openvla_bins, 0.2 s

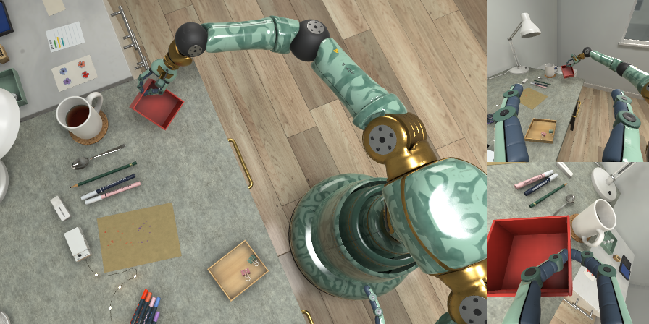R -217 -156 964, -66 52 54, -75 -49 -45, 0, tips 0 -2 96, 0 5 96. L 158 233 671, -65 -72 25, 76 -64 15, 83, tips 0 50 96, 0 -49 97. Camera 1047, 0 -23 -97

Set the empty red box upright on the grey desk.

127 104 146 105 146 155 0 128 128 128 128 128 128 128 128 128 128 128 128 255 128 128 128 128 128 128
